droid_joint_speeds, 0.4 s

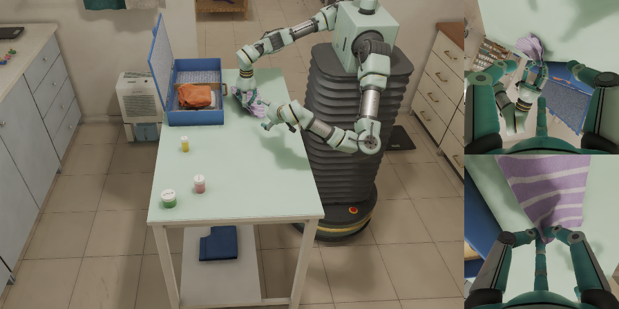R joints 70 -8 -66 66 108 -131 -25, 524 98 905, 0 0 -100, -75 67 0, 3, tips 0 -9 145, 10 5 145, -7 2 144. L joints 13 53 -3 113 126 -86 -52, 444 252 964, 29 -79 -54, 33 61 -72, 90, tips 0 53 146, 46 -26 147, -46 -26 147. Torso joints 376. Base. Camera 632 1522 1855, -2 -75 -66, -100 4 -1

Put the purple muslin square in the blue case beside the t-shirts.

[0.02, 0.06, 0.01, 0.14, 0.06, 0.00, 0.07, 1.00, 0.000, 0.000, 0.000, 0.000, 0.000, 0.000, 0.000, 0.000, 0.000, -0.03, -0.02, 0.02, 0.04, -0.04, 0.04, 0.02, 0.37, 0.000, 0.000, 0.000, 0.000, 0.000, 0.000, 0.000, 0.000, 0.000, 0.000, 0.000, 0.000, 0.000]
